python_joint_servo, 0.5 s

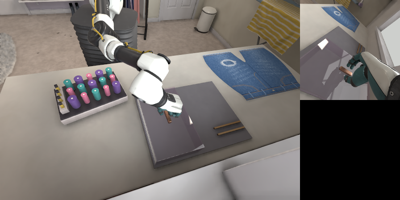R joints 41 73 50 87 -85 -57, 408 -707 134, 0 0 -100, 94 34 0, 27, tips 15 26 125, 23 68 125, 6 68 125, -10 40 66, -22 39 59. Torso joints 226. Base. Camera 326 -1002 621, 2 58 -82, 99 8 8
arm.servo_j([0.722, 1.269, 0.870, 1.523, -1.478, -0.996])
arm.gripper.move(0.027)
arm.move_thumb(0.015, 0.026, 0.125)
arm.move_index(0.023, 0.068, 0.125)
arm.move_middle(0.006, 0.068, 0.125)
arm.move_ring(-0.010, 0.040, 0.066)
arm.move_little(-0.022, 0.039, 0.059)
torso.move(0.226)
base.move(0.000, 0.000, 0.000)

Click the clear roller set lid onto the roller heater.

arm.servo_j([0.905, 1.174, 0.737, 1.343, -1.532, -1.080])
arm.gripper.move(0.028)
arm.move_index(0.023, 0.069, 0.125)
arm.move_middle(0.006, 0.068, 0.126)
arm.move_ring(-0.010, 0.040, 0.065)
arm.move_little(-0.021, 0.039, 0.060)
